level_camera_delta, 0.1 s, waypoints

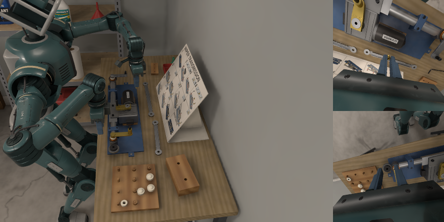R -225 775 801, 0 100 0, -13 0 99, 32. L -114 794 1133, 0 100 0, -29 -1 96, 9. Base. Camera 928, 3 65 76, 100 -4 0

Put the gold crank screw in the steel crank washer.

R500500500 L480490430500498500491 B500500500
